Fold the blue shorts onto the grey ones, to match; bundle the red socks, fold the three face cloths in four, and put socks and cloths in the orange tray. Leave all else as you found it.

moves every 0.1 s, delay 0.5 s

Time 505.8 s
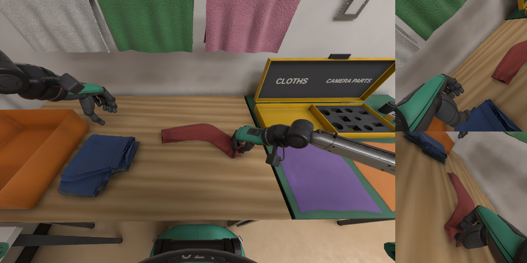C550 R540610320491599508423488563000t515537625i521552626m504552625r487547622l473549609e624550245 L429572327500600501482501402042t515482624i521425625m504425625r488424622l472422609e373533235 E500541

R497502503
R498501502500500502500
R498502502501500502500
R497502502
R497502502501500501500
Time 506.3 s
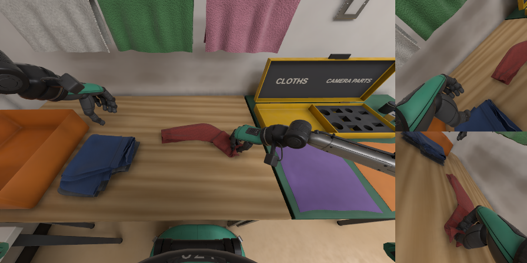C550 R539610321489599510424485563000t515537625i521552626m504552625r487547622l473549609e624551246 L429572327500600501482501402042t515482624i521425625m504425625r488424622l472422609e373533235 E500541

hold
hold
hold
hold
hold
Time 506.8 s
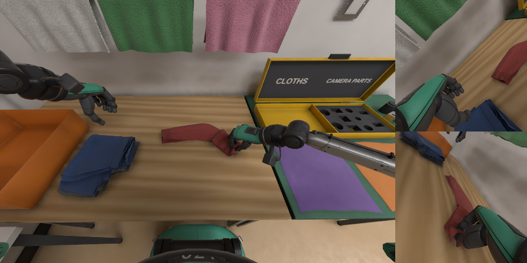C550 R537610322487598511424483562000t515537625i521552626m504552626r487547622l473549609e623552246 L429572327500600501482501402042t515482624i521425625m504425625r488424622l472422609e373533235 E500541

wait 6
R502495499
R503490498499499500500
R503486497
R503484496500499500500
R503481497500498500500
R501480498
R500480499499497500500
R498480500499497499500
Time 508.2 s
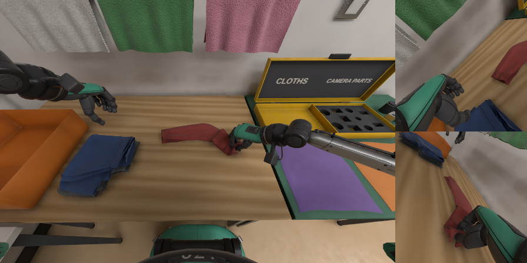C550 R538607322487598511423483562000t515537625i521552626m504552626r487547622l473549609e624550245 L429572327500600500482500402042t515482624i521425625m504425625r488424622l472422609e373533235 E500541

R495479502499496499500
R492479502498496499500
R490479502498495498500
R488479503499494497500
R486480503499494497500
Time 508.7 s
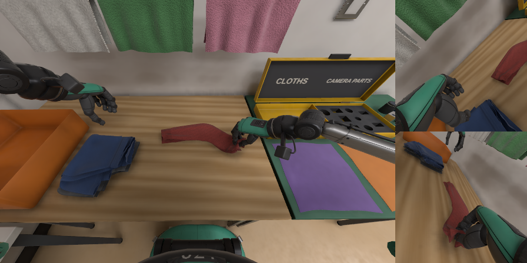C550 R539597320486599510421483559000t515537625i521552626m504552626r487547622l473549609e625546244 L429572327500600501482501402042t515482624i521425625m504425625r488424622l472422609e373533235 E500541

R486482503498494497500
R486484503498495498500
R486485504499495498500
R485486504499494498500
R484488504499494497500
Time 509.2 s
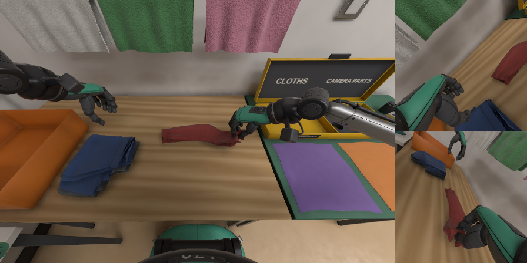C550 R534586321489599507416488552000t515537625i521552626m504552626r487547622l473549609e622548252 L429572327500600501482501402042t515482624i521425625m504425625r488424622l472422609e373533235 E500541

R483489504499495497500
R483489505499495498500
R484491505499495498500
R485492505499495498500
R485494504499495498500e486496517
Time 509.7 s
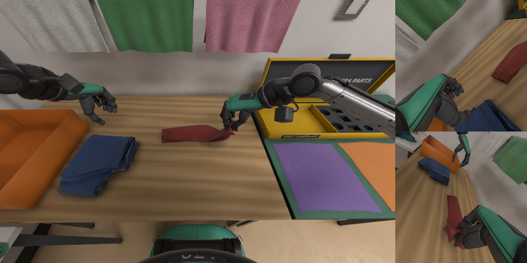C550 R526578323493600503410493543000t516537625i521552626m504552626r487547622l473549609e615550264 L429572327500600501482501402042t515482624i521425625m504425625r488424622l472422609e373533235 E500541

R486494504500496498500
R487495504500496498500
R489496503500497498500
R493498502500498499500
hold
